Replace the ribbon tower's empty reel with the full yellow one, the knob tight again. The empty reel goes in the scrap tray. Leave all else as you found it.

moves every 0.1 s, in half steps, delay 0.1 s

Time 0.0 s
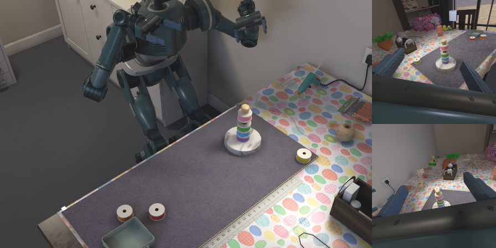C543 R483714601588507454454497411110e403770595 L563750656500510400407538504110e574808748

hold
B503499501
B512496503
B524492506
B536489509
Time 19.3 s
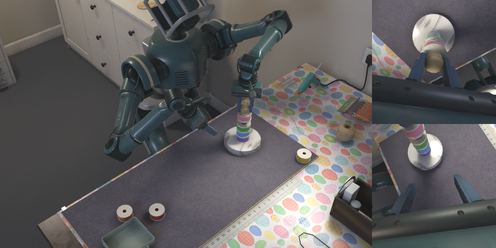C543 R516780548554581524540500409076e432787529 L549782571500600500400500506032e587724638

L500498497500390500500e481468508
L500498497500392500500
L500498497500392500500
L500498497500390500500
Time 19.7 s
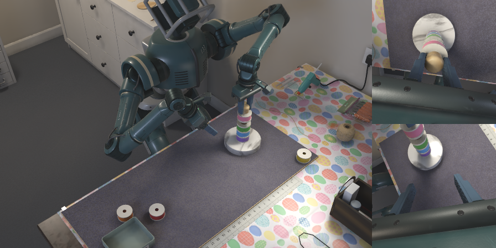C543 R516780548554581524540500409076e431787529 L549782571500600500426500432032e583718639

L500498497502392501500e472468506
L500498497502392501500
L500498497502392501500
L500498497502396501500
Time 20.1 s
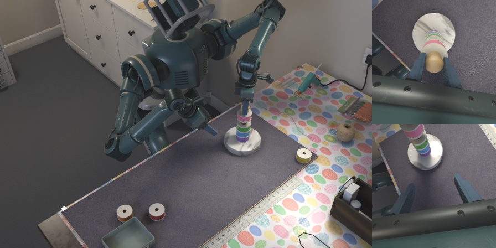C543 R516780548554581524540500409076e431787529 L549782571500600500499500400032e578711640

L498498499502420501500
L498498499503446500500
L498498499502472501500
hold
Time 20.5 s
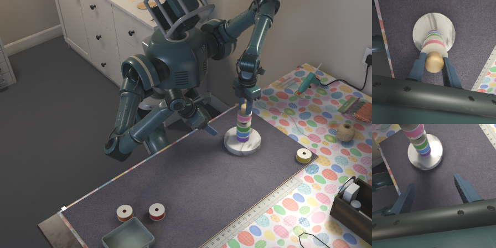C543 R516780548554581524540500409076e431787529 L549782571501600499556499417032e572707641

hold
L498498499502508501510
L498498499502522501500
L500500500500556500500
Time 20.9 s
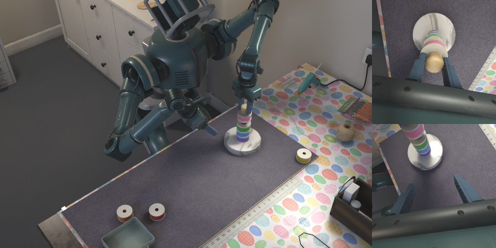C543 R516780548554581524540500409076e431787529 L549782571500600499557499418036e572707641

L502500501500588500500
L502500501500602500500e528526496
L500502500498604499500
L500502500498604499500
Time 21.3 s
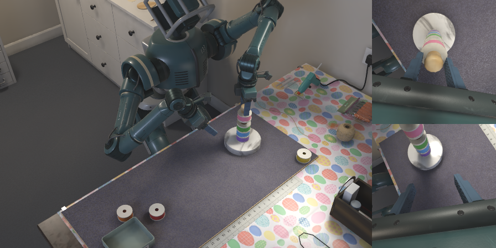C543 R516780548554581524540500409076e431787529 L549782571500600500502500400042e577711640

L502500501500604500500
L502500501499604502500
L500500500497604500500e518524496
L500500500498604499500
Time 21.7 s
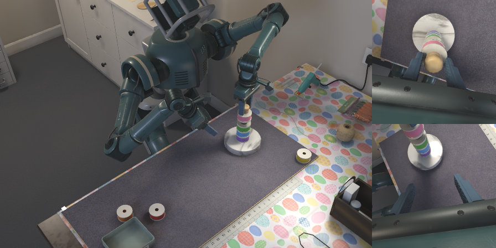C543 R516780548554581524540500409076e431787529 L549782571500600500430500429042e583718639

L500500500498604499500
L503502500498606499500
L500502500498604499500
L500500500500606500500e511522493
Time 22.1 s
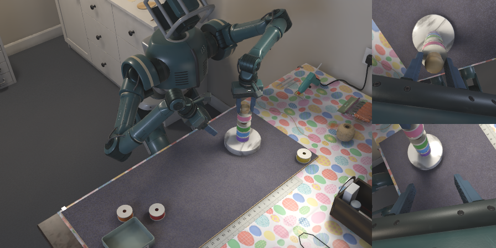C543 R516780548554581524540500409076e431787529 L549782571500600500400500501042e587724638

L500500500500604500500
L500500500499606502500
L500502500497604500500
L502500501498606499500e506518495
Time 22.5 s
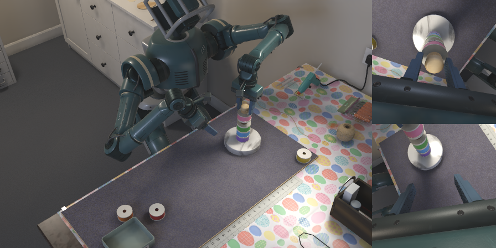C543 R516780548554581524540500409076e431787529 L549782571500600500431500572042e589729636

L500500500498606499500
L500500500500604500500
L500502500500604500500
L500502500498606499500e504516495
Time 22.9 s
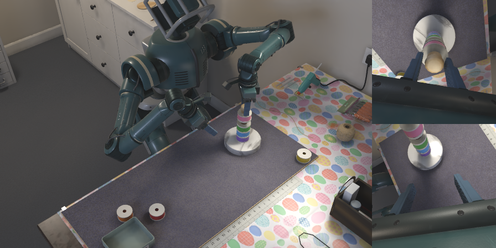C543 R516780548554581524540500409076e431787529 L549782571500600500504500600042e591734635

L500500500500602500500
L500498500500578500500
L500500500500548500479
L500500500500516500500
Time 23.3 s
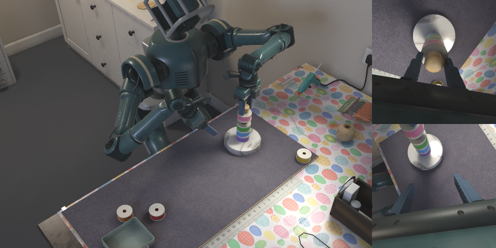C543 R516780548554581524540500409076e432787529 L549782571500600500569500573042e592738634

L500500500500486500500
L500500500500444500500
L500500500500410500500e495480504
L500500500500398500500
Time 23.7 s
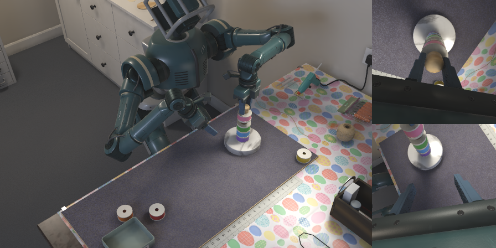C543 R516780548554581524540500409076e432787529 L549782571500600500560500580032e592738634

L500500500502396501500
L500500500502394501500
L500500500503394500500e491474505
L500500500503394500500
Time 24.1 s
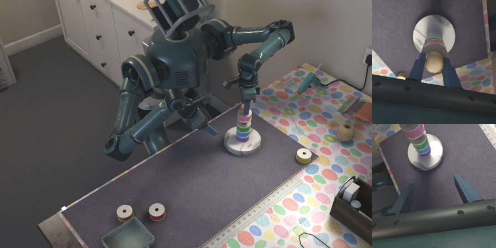C543 R516780548554581524540500409076e431787529 L549782571500600500486500599032e591733635

L498500499503394500500
L498500499502394501500
L500500497502396501500e488474506
L500498497502394501500
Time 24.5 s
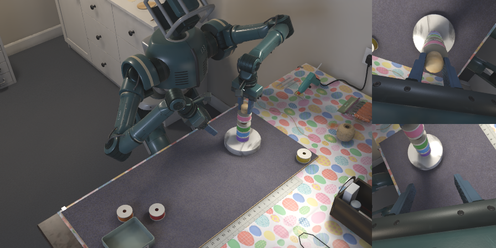C543 R516780548554581524540500409076e431787529 L549782571501600500419501559032e589728637

L500498497502396501500
L500498497500394503500
L500498497500396503500e484472508
L500498497500396503500
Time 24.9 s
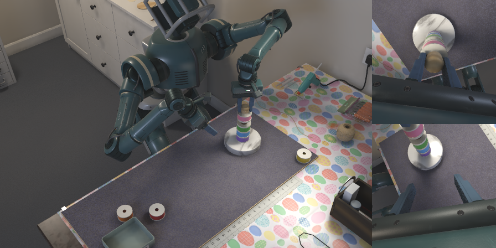C543 R516780548554581524540500409076e431787529 L549782571501600500402501483032e586722638

L500498497502394501500
L500498497500396500500
L500498497500396500500
L500498497500394500500
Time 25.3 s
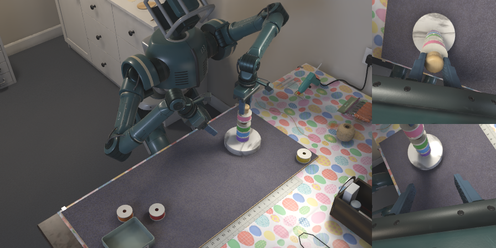C543 R516780548554581524540500409076e431787529 L549782571500600500444500417032e582716639

L500498497502396501500e469468507
L500498497502396501500
L501498498502400501500
L500498500503422500500
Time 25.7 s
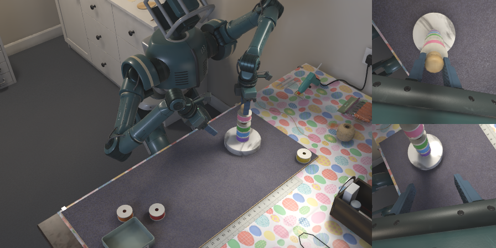C543 R516780548554581524540500409076e432787529 L549782571500600500521500402032e576710641

L498498499500450500500
L500496500500474500500
L500496500
hold
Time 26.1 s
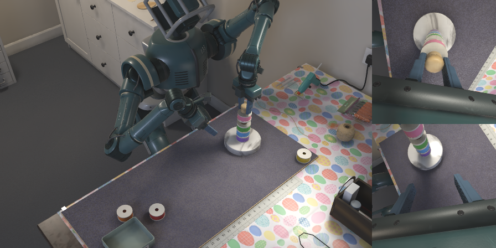C543 R516780548554581524540500409076e432787529 L549781571500600500559500420032e572707641

hold
hold
hold
L500488500
L502476501
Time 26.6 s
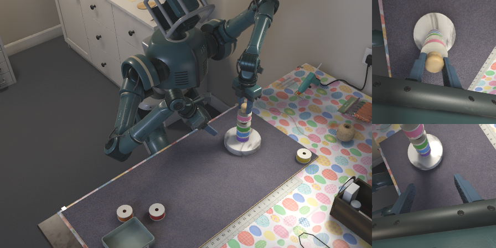C543 R516780548554581524540500409076e432787529 L549781571500600500560500420032e572707641

L513466503498500499500
L526462505495500496500
L548472507487500490500
R500498500 L569488508479500484500
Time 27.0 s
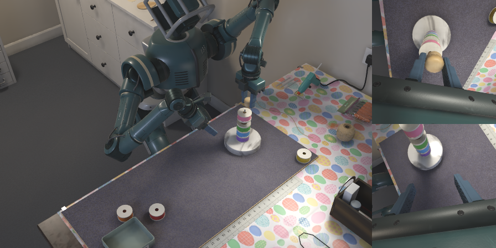C543 R516780548554581524540500409076e431787529 L553773572502600497560496420032e572705645

R502490501500504500500 L589496513476500482500
R508478503500508500500 L602498516476500479500e535502565
R521466512500516500500 L605498515474500478500e547518567
R537456521500524500500 L607496515473500476500e558534568
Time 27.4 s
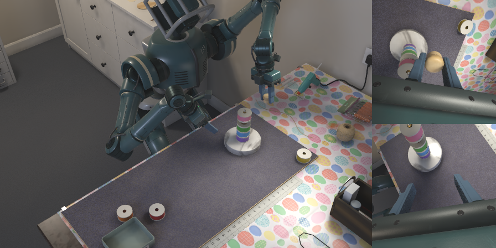C543 R517777549555581521536500407076e433786529 L574772574516596479557473423032e578704657

R556458536500532500500 L609496516473500476500e563548569
R570468544500536500500 L603494517474500478500e555554566
R574480548500536500500e581444494 L593496514476498482500e549558558
R578486550500536500500e580442501 L581496513479498484500e542556550
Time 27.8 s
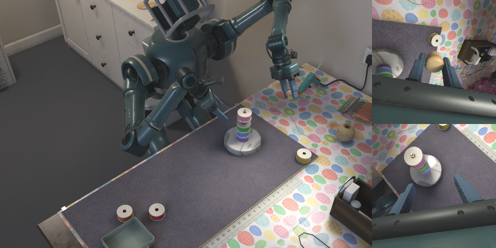C543 R530769557559581507512500401076e448778526 L597771577531586460551449430032e591714673

R578496550501536498500 L558496510485500486500e526538535
R576506549501536498500e588458520 L535498504492500491500
R562522541501534498500e563456516 L514498501
R546534528501528498500 L504498501
